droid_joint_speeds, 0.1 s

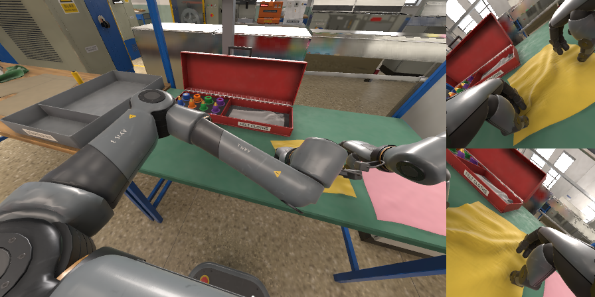R joints 52 105 -57 119 -103 37 -145, 528 -276 21, 15 3 -99, 98 14 15, 38, tips 16 20 124, 26 75 125, 6 75 125, -13 40 67. L joints 88 28 -82 121 53 -100 119, 448 -106 17, 2 -1 -100, -99 -16 -1, 12, tips 17 -33 123, 25 -61 124, 6 -61 125, -13 -40 67. Torso joints 462. Base. Head 14 46. Camera 128 20 419, 68 17 -72, 25 -97 0

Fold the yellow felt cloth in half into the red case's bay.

[0.00, 0.01, 0.00, 0.00, 0.00, 0.00, 0.00, 0.54, 0.001, -0.014, 0.006, 0.000, 0.000, 0.000, 0.000, 0.000, 0.000, 0.000, 0.000, 0.000, 0.01, 0.00, 0.02, 0.00, 0.02, -0.01, -0.01, 0.87, 0.000, 0.000, 0.000, 0.000, 0.000, 0.000, 0.000, 0.000, 0.000, 0.000, 0.000, 0.000, 0.000, 0.000, 0.000, 0.00, 0.00, 0.00]
